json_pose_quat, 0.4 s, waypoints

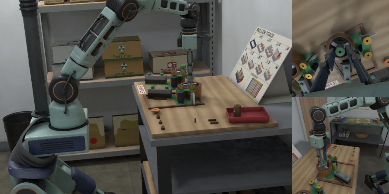R 547 216 119, 0 0 -100, -21 -98 0, 35. Base. Camera 160 -1558 614, 10 95 -31, 99 -12 -5
{"arm": {"position": [0.547, 0.216, 0.119], "rotation": [0.001, -0.995, 0.103, -0.002], "gripper": 0.035}, "base": [0.000, 0.000, 0.000]}

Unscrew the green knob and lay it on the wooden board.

{"arm": {"rotation": [0.001, -0.851, 0.524, -0.002]}}
